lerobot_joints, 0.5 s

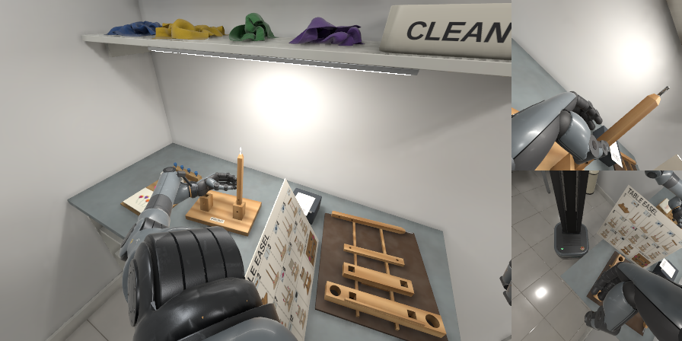R joints 93 28 -68 85 98 -97 -62, 554 34 345, 41 -41 -81, -62 53 -58, 31, tips 17 23 123, 26 70 125, 6 70 125, -15 70 121. L joints -23 44 60 48 128 -76 -3, 245 731 167, 80 -60 -3, -59 -80 12, 30, tips 17 -23 124, 26 -70 125, 6 -70 125, -15 -70 121. Torso joints 692. Base. Head 68 35. Camera 83 82 703, 31 76 -58, 93 -37 0
{"right_j1.pos": 92.8, "right_j2.pos": 28.2, "right_j3.pos": -68.1, "right_j4.pos": 85.0, "right_j5.pos": 97.8, "right_j6.pos": -97.0, "right_j7.pos": -61.7, "right_grip.pos": 32, "right_thumb_x.pos": 16.8, "right_thumb_y.pos": 23.1, "right_thumb_z.pos": 123.4, "right_index_x.pos": 25.6, "right_index_y.pos": 70.1, "right_index_z.pos": 124.8, "right_middle_x.pos": 5.6, "right_middle_y.pos": 70.3, "right_middle_z.pos": 124.9, "right_ring_x.pos": -14.7, "right_ring_y.pos": 70.4, "right_ring_z.pos": 121.2, "left_j1.pos": -23.4, "left_j2.pos": 44.5, "left_j3.pos": 60.1, "left_j4.pos": 47.8, "left_j5.pos": 128.4, "left_j6.pos": -76.4, "left_j7.pos": -3.0, "left_grip.pos": 32, "left_thumb_x.pos": 17.2, "left_thumb_y.pos": -23.3, "left_thumb_z.pos": 123.6, "left_index_x.pos": 25.6, "left_index_y.pos": -70.1, "left_index_z.pos": 124.8, "left_middle_x.pos": 5.6, "left_middle_y.pos": -70.0, "left_middle_z.pos": 125.0, "left_ring_x.pos": -14.6, "left_ring_y.pos": -69.9, "left_ring_z.pos": 121.1, "t1.pos": 691.5, "forward.pos": 0.0, "left.pos": 0.0, "turn_left.pos": 0.0, "pan.pos": 68.0, "tilt.pos": 35.4}

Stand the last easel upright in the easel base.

{"right_j1.pos": 92.8, "right_j2.pos": 28.1, "right_j3.pos": -68.2, "right_j4.pos": 84.8, "right_j5.pos": 97.7, "right_j6.pos": -96.9, "right_j7.pos": -61.9, "right_grip.pos": 32, "right_thumb_x.pos": 16.5, "right_thumb_y.pos": 23.0, "right_thumb_z.pos": 123.1, "right_index_x.pos": 25.6, "right_index_y.pos": 70.1, "right_index_z.pos": 124.8, "right_middle_x.pos": 5.6, "right_middle_y.pos": 70.3, "right_middle_z.pos": 124.9, "right_ring_x.pos": -14.3, "right_ring_y.pos": 69.7, "right_ring_z.pos": 121.1, "left_j1.pos": -30.5, "left_j2.pos": 56.1, "left_j3.pos": 52.7, "left_j4.pos": 58.7, "left_j5.pos": 120.4, "left_j6.pos": -59.3, "left_j7.pos": 9.8, "left_grip.pos": 34, "left_thumb_x.pos": 17.3, "left_thumb_y.pos": -22.7, "left_thumb_z.pos": 123.9, "left_index_x.pos": 25.7, "left_index_y.pos": -70.4, "left_index_z.pos": 124.8, "left_middle_x.pos": 5.6, "left_middle_y.pos": -71.0, "left_middle_z.pos": 125.0, "left_ring_x.pos": -14.6, "left_ring_y.pos": -70.9, "left_ring_z.pos": 121.1, "t1.pos": 692.6, "forward.pos": 0.0, "left.pos": 0.0, "turn_left.pos": 0.0, "pan.pos": 67.9, "tilt.pos": 35.4}
